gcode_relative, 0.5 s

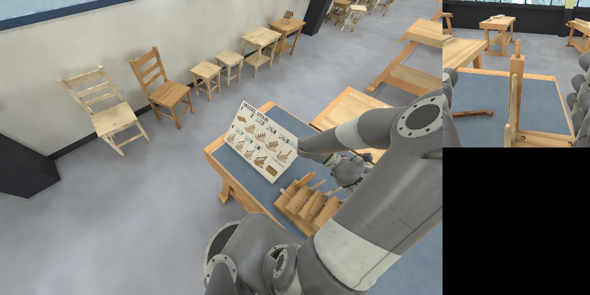R 445 -148 354, -6 -100 -5, -100 6 -1, 149, tips 0 -88 176, 30 86 178, 0 85 179, -30 86 179. Base. Camera -5 200 867, 42 33 -84, 62 -78 0

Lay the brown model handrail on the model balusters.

G91 G1 X0.3 Y0.8 Z76.7 A0.0 B0.0 C0.0 S114.3
M100 (thumb) 0.0 10.8 0.3
M100 (index) 0.0 -18.6 0.3
M100 (middle) 0.0 -16.6 0.4
M100 (ring) 0.0 -17.2 0.1
